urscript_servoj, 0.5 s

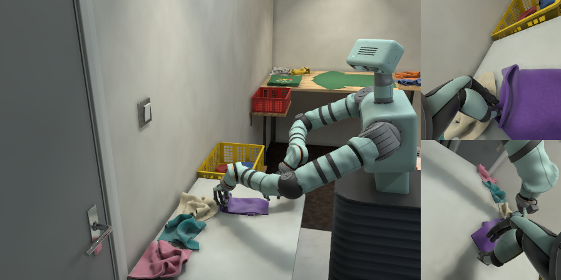R joints 69 25 -81 107 50 -86 99, 420 63 174, 3 1 -100, 87 48 3, 30, tips 13 18 104, 18 60 105, 3 60 105. L joints 62 30 -57 64 67 -55 33, 629 101 137, -3 1 -100, -89 45 3, 1, tips 14 -25 105, 18 -39 105, 3 -37 105. Torso joints 243. Base. Camera 214 1523 997, 28 -89 -36, -96 -29 -3
servoj([1.1983, 0.4438, -1.4058, 1.8685, 0.8749, -1.4936, 1.7290]) # right
rq_move(160) # right
set_thumb([0.013, 0.018, 0.104]) # right
set_index([0.018, 0.060, 0.105]) # right
set_middle([0.003, 0.060, 0.105]) # right
servoj([1.0770, 0.5314, -0.9971, 1.1107, 1.1632, -0.9653, 0.5765]) # left
rq_move(252) # left
set_thumb([0.014, -0.025, 0.105]) # left
set_index([0.018, -0.039, 0.105]) # left
set_middle([0.003, -0.037, 0.105]) # left
set_torso([0.243])
set_base([0.000, 0.000, 0.0000])

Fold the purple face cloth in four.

servoj([1.2560, 0.5186, -1.4562, 1.8004, 0.9045, -1.0716, 1.2409]) # right
rq_move(161) # right
set_thumb([0.012, 0.018, 0.104]) # right
servoj([1.0767, 0.5308, -0.9973, 1.1096, 1.1626, -0.9640, 0.5755]) # left
rq_move(255) # left
set_thumb([0.015, -0.048, 0.097]) # left
set_index([0.015, -0.025, 0.097]) # left
set_middle([0.004, -0.031, 0.101]) # left
set_base([0.000, 0.000, 0.0001])
